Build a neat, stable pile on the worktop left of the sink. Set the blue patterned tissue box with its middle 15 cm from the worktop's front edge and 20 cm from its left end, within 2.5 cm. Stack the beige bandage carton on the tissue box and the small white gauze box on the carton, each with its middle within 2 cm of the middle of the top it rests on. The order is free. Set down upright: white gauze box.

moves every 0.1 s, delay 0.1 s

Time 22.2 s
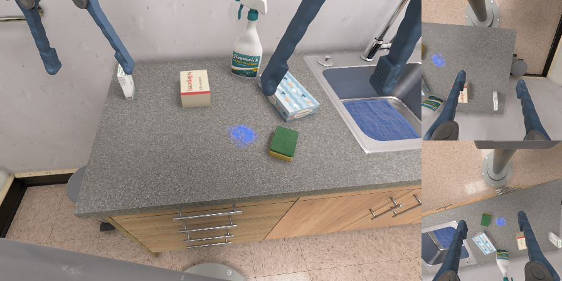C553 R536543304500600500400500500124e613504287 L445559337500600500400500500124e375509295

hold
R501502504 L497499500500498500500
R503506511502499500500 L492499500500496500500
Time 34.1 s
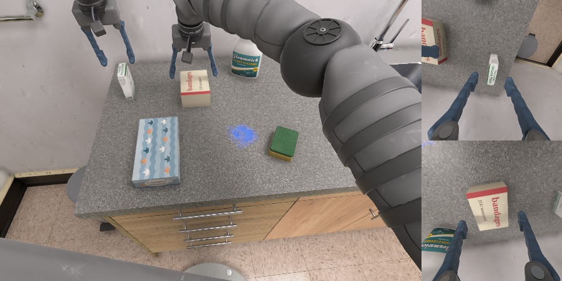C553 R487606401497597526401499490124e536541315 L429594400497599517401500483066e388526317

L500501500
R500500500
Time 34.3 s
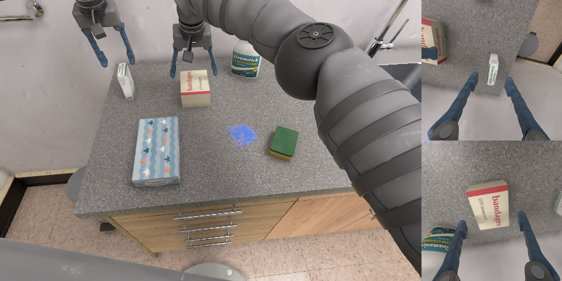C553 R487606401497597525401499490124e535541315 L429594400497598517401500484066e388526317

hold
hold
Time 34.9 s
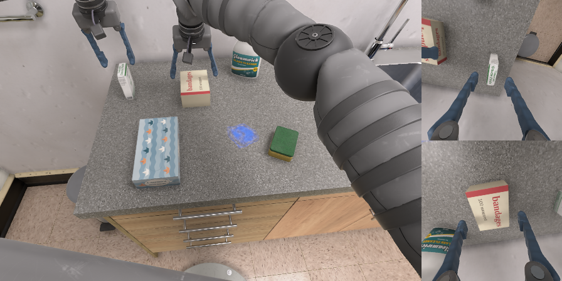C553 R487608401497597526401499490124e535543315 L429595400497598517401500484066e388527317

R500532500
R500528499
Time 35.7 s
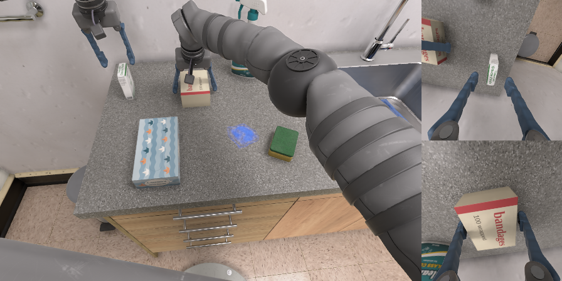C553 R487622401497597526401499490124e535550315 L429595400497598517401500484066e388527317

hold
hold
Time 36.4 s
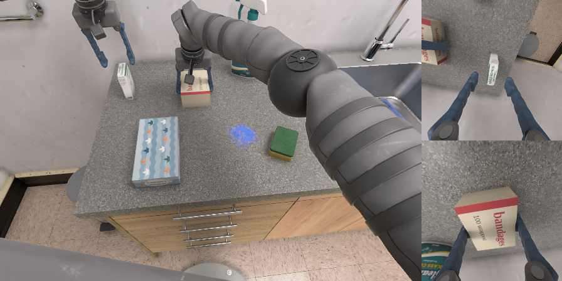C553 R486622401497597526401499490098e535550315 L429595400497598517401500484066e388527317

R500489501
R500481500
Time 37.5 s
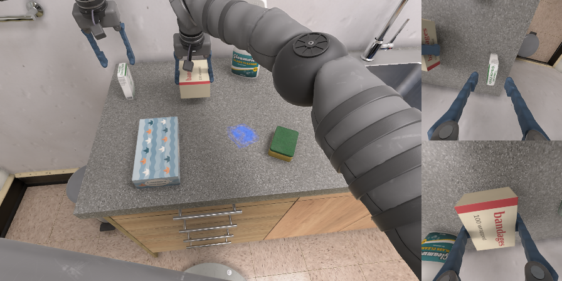C553 R486612401497597526401499490098e535544315 L429595400497598517401500484066e388527317

R494493484
R489486469
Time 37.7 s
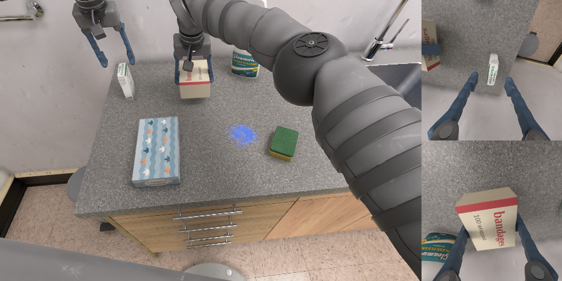C553 R486612400497597526400499490098e538542316 L429595400497598517401500484066e388527317

R486481456e534471503
R482480445e531470501
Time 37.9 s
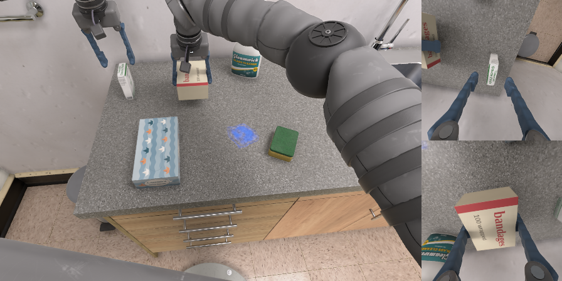C553 R484609394497597526400500490098e544537317 L429595400497598517401500484066e388527317

R480480439e524471498
R479484437e516474496
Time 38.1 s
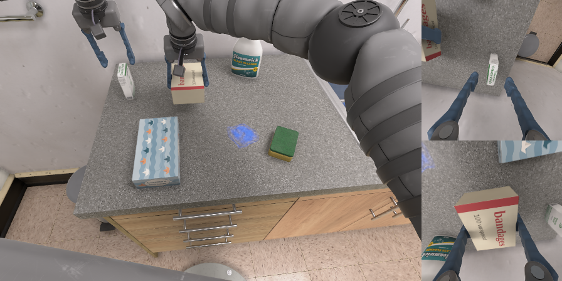C553 R481606385497596526400500490098e549532317 L429595400497598517401500484066e388527317

R478487435e509477496
R478492435e503482496
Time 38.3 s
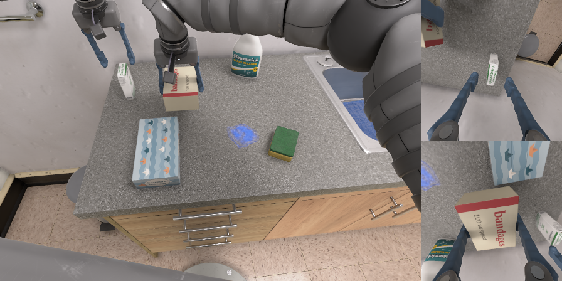C553 R477603373497596527401500490098e552527316 L429595400497598517401500484066e388527317

R478496434e498485496
R477501435e493489496
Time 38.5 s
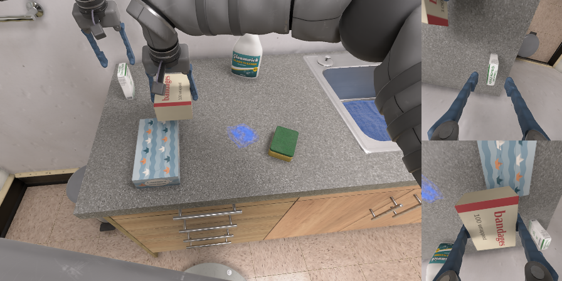C553 R473602362497596526400500490098e552524315 L429595400497598517401500484066e388527317

R478505437e489493496
R481512447e487500498
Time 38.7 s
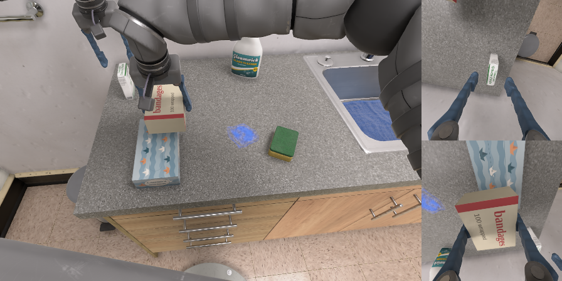C553 R469602350497596526400499490098e550523314 L429595400497598517401500484066e388527317

R486518459e488506500
R492521475e491510502
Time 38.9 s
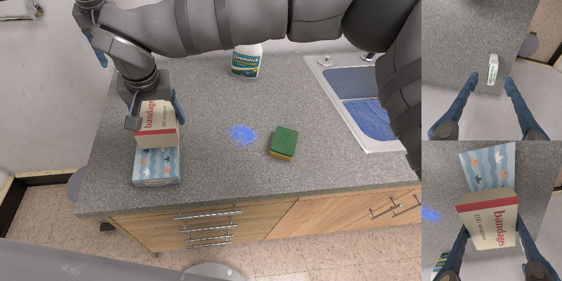C553 R466604341497596526400500490098e548523314 L429595400497598517401500484066e388527317

R496519488e495510502
R499512497e497507502
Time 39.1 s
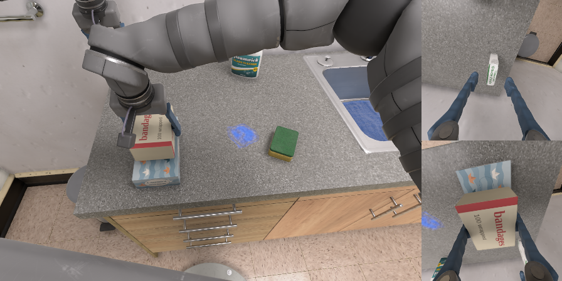C553 R464608337497596526400500490098e547525315 L429595400497598517401500484066e388527317

Re499504501
R500501500
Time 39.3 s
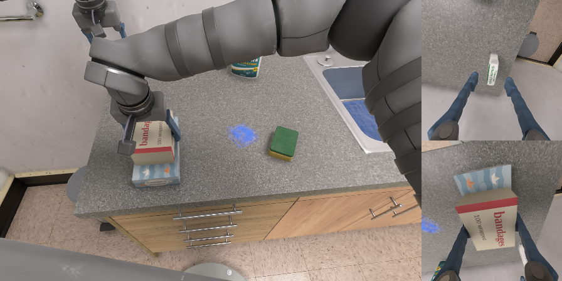C553 R464610337497597526400499490098e547526315 L429595400497598517401500484066e388527317

hold
hold
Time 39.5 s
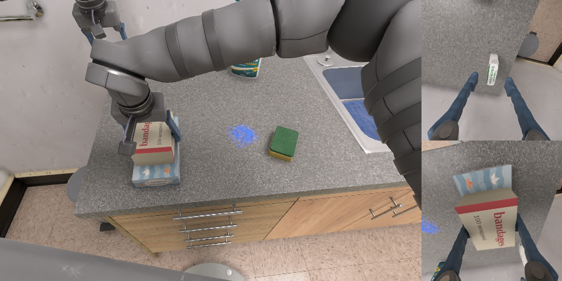C553 R464610337497597526401499490098e547526315 L429595400497598517401500484066e388527317

R500500500500500499526
hold
hold
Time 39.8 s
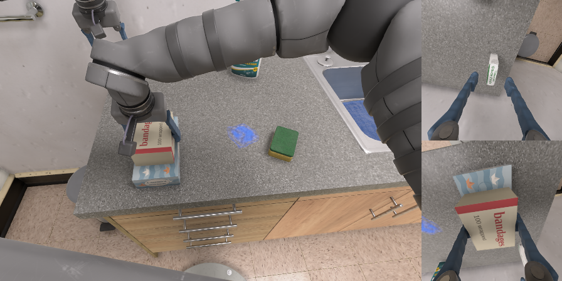C553 R464610337497597525400500490098e546526315 L429595400497598517401500484066e388527317

hold
hold
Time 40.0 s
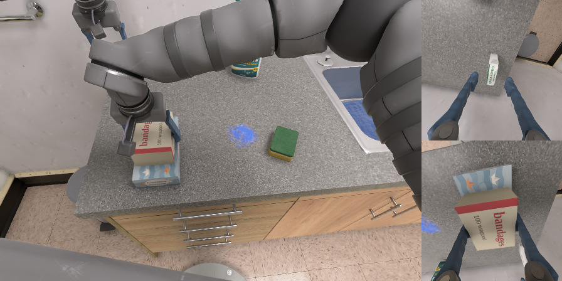C553 R464610337498597526400500490101e546526315 L429595400497598517401500484066e388527317

hold
hold
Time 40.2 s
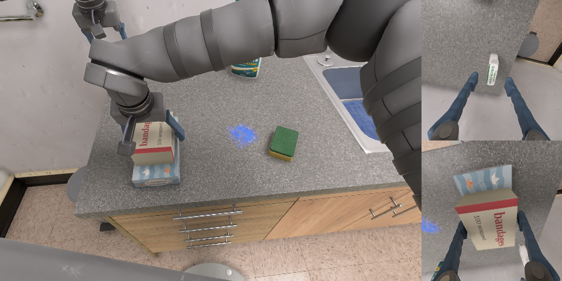C553 R464610337498597526400500490124e546526315 L429595400497598517401500484066e388527317

hold
R500493500 L500505500500499500500
R500484500 L499512500500497500500
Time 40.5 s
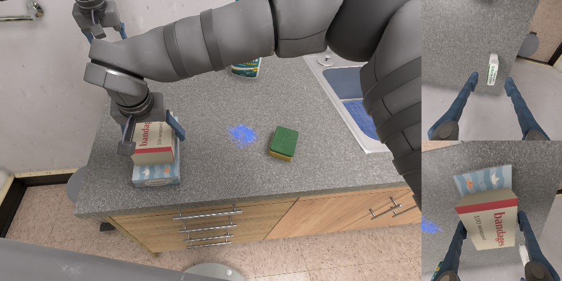C553 R464610337498597526400500490124e546525315 L429595400497598517401500483066e388527317

R501471500 L499523500500496500500
R503460499 L499530500500495500500
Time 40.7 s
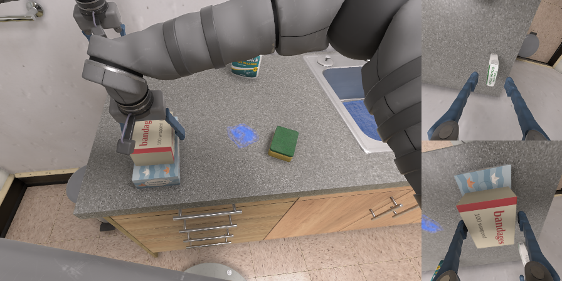C553 R464607337498597526401500490124e547523314 L429597400497598517402500482066e387528317

R512454496 L499531499500496500500e500510503
R524455492 L499527499
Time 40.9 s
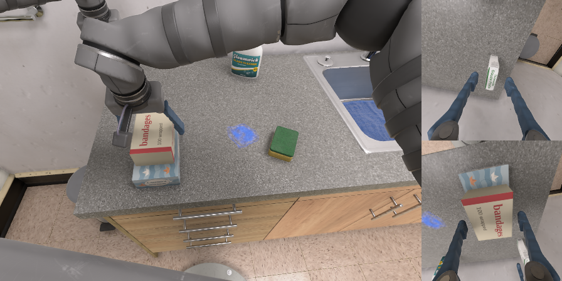C553 R465599336498597526401500490124e549518313 L429603400496598517402500479066e387530318

R539467487 L500521500
R549479484e551485495 L501515500500500500460
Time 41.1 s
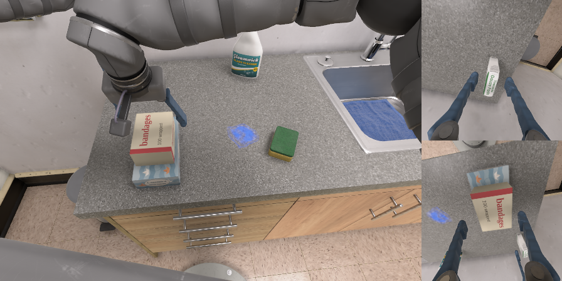C553 R470591335497597526401500490124e555513311 L428607399496598517403500477066e388532318

R555489481500500500500 L500509500500500500460
R557493480 L500503500500500500460
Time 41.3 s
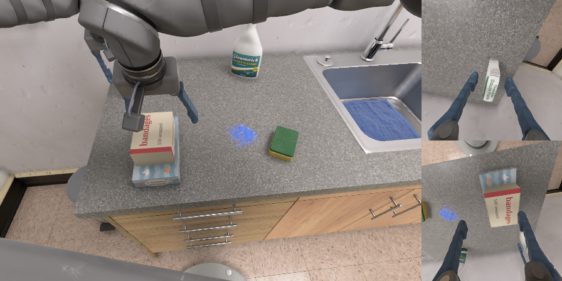C553 R478588332497597526401500490124e565511310 L428610400496598517403500477066e387533319

R558494480 L500501500500500500460
R557495481
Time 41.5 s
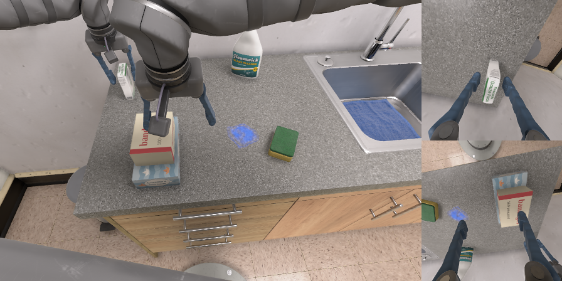C553 R488587328497596527401499490124e576509308 L428610400496598517403500477030e387533318

R553495482
R546496484
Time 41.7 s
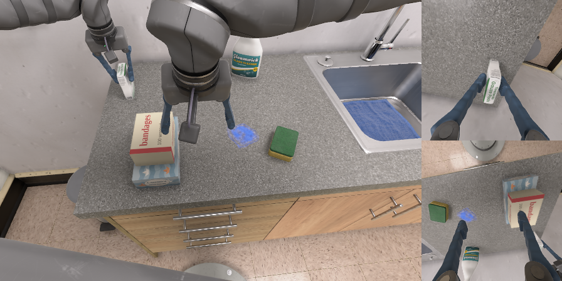C553 R499586325496596527401499490124e586508305 L428610400496598517403500477027e387533319

R536497488
R525498491 L500499500
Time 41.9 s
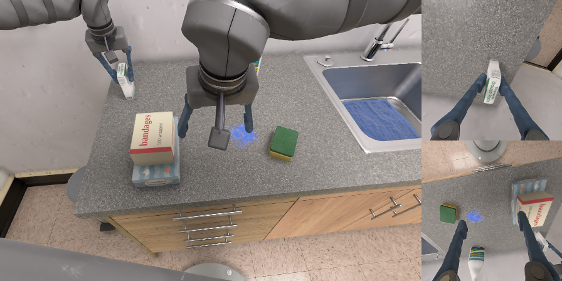C553 R506585322496596526401499490124e593508303 L428610400496598517403500477027e387533319

R514500495 L500495500
L500489500
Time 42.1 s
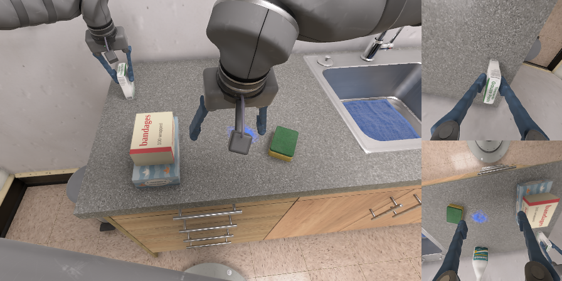C553 R511584321497596526401499490124e596508301 L428610400496598517403500477027e387533319

L500482500
R500500500 L500477500
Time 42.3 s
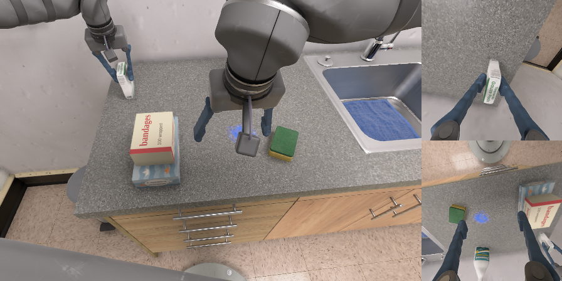C553 R511585320497596526401500490124e596508301 L428608400496598517403500477027e387531318

L500477500
L500482500
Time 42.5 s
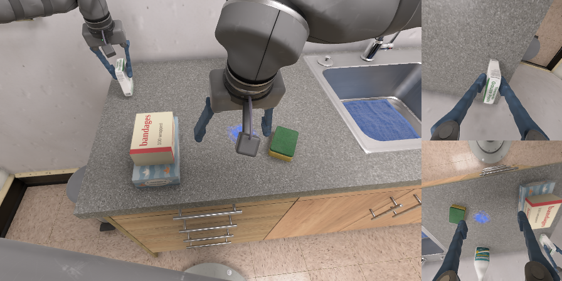C553 R511585320497597526401500490124e596508301 L428604400496598517403500478027e388529318

L500490500
L500496500
